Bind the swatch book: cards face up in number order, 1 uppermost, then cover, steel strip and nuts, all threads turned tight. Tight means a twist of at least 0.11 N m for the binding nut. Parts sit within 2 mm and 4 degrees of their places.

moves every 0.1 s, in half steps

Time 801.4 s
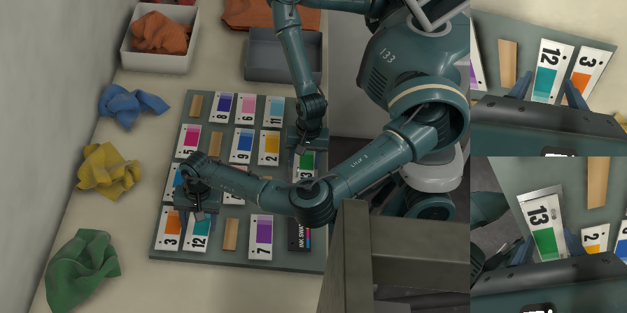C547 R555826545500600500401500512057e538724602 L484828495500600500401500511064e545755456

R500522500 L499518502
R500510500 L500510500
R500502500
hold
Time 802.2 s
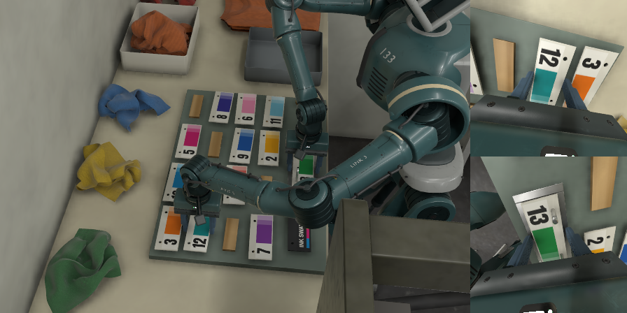C547 R555829545500600500401500512066e538726601 L484831495500600500401500511057e545757457

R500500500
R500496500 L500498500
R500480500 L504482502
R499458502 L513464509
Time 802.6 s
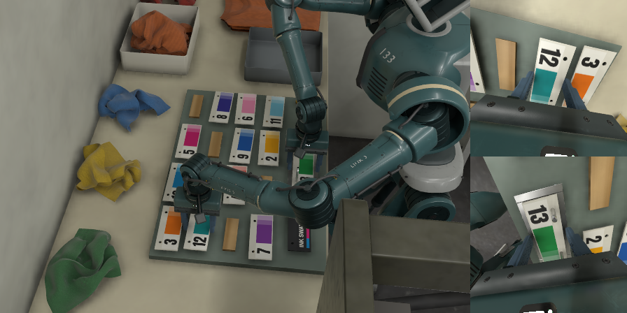C547 R555826545500600500401500512066e538725602 L484828495500600500401500511057e545756456

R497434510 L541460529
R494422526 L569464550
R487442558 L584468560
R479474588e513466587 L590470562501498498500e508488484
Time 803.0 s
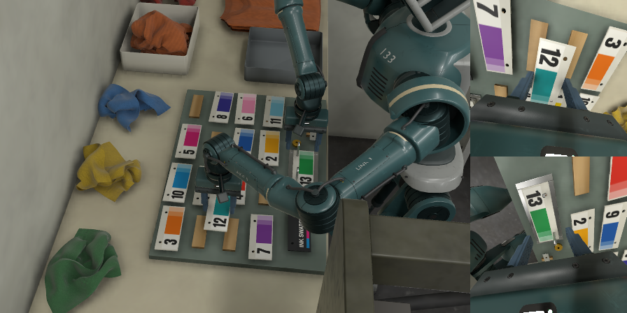C547 R552813553500600500401500512066e539715612 L499820506499600499401500511058e548753451

R474498601501502498500e516480593 L589472564e504488493
R473510603e518490594 L589472564
R475518599500502500500e520514604 L589474564
R475524599e526544618 L589474564
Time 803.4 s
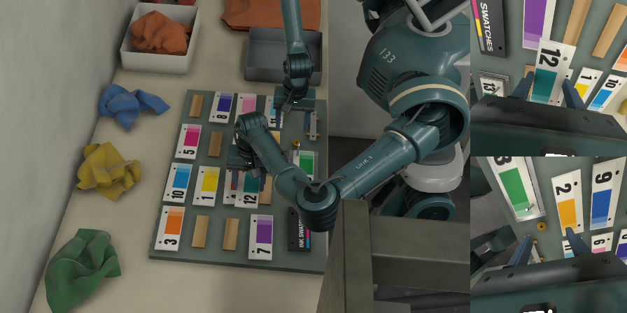C547 R546815575500600500401500513066e543714633 L518814519500600500401500510057e547752451

R475528599e537566623 L589480564500498500500
R473528598500500500500e552570624 L590486565
R473526596e563566612 L591492563501500498500
R474524592500502500500e564552587 L591498563
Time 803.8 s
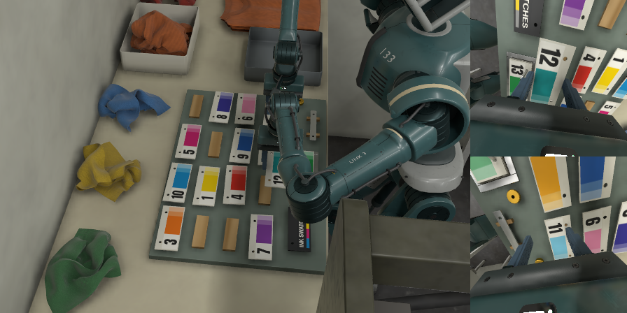C547 R540821597500600500401500513066e554728659 L537811533500600500400500509057e543753458

R480520571e549530558 L590502562
R488512547e534520535 L584502560
R493506523 L566504546
L545508531
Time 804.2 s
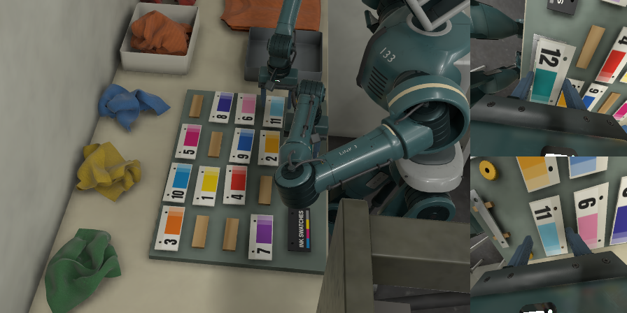C547 R538824606500600500401500514066e562733668 L553812545500600499400500510057e539758471

L522510515
L506508505
hold
hold
hold
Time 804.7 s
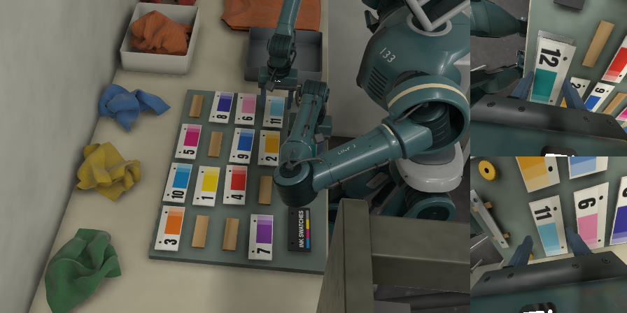C547 R538824606500600500401500514066e562733668 L555814546501600500400501510057e538760473

L498500499502500501500
L498504499501500503500
L500508500
L500510500
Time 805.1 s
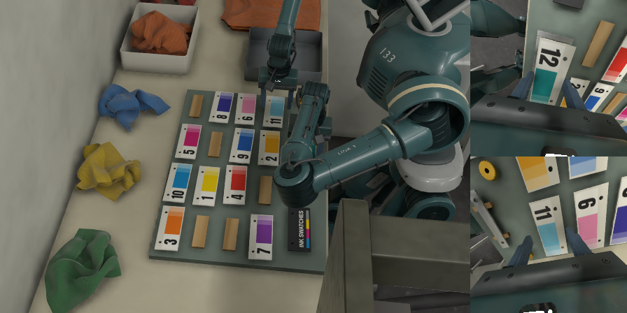C547 R538824606500600500401500514066e562733668 L555815546499600500400499510057e538760473

L500512500
L500514500
L500510500
hold
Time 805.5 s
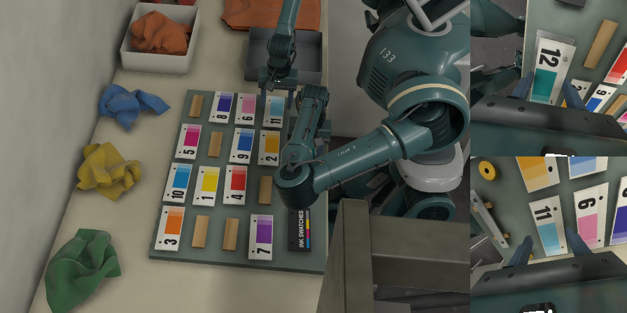C547 R538824606500600500401500514066e562733668 L555817546500600500400500509057e539761473

L503502499
L502502501
L496502503
L497502501
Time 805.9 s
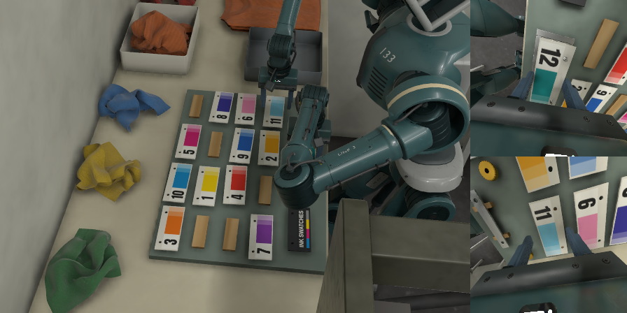C547 R538824606500600500401500514066e562733668 L555817546500600500400500509057e539761473

L500502496
L502502496
L503502504
L501502503
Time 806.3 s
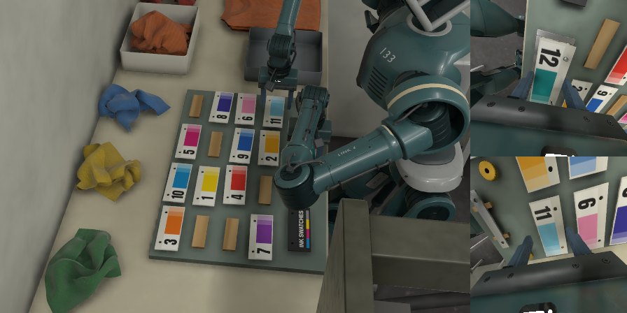C547 R538824606500600500401500514066e562733668 L555818546499600500400499509057e539762473

L496504498
hold
L500502500
L502502501
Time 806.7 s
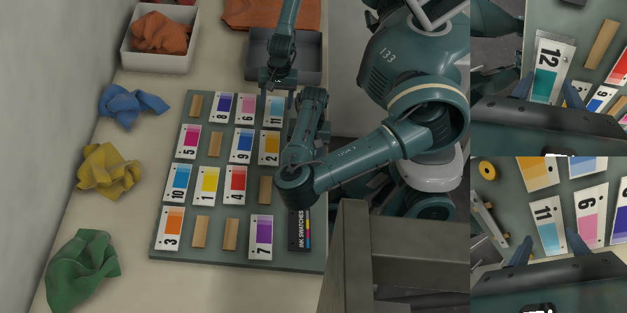C547 R538824606500600500401500514066e562733668 L555818546500600500400500509057e539762473

hold
hold
R496516504 L500520500
R492530507 L500538500
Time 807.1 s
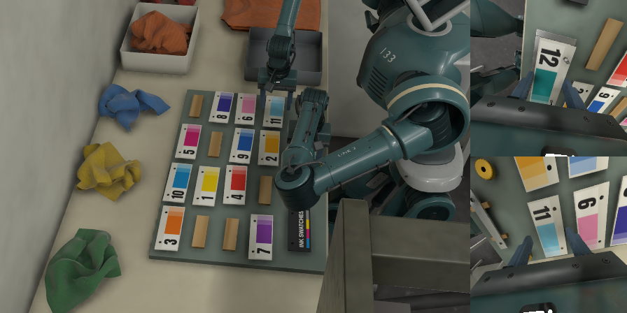C547 R537826606500600500401500514066e562734668 L555821546499600500400500510057e539763473

R493534505 L500544500
R496528503 L500536500
R500520500 L500522500
L500510500
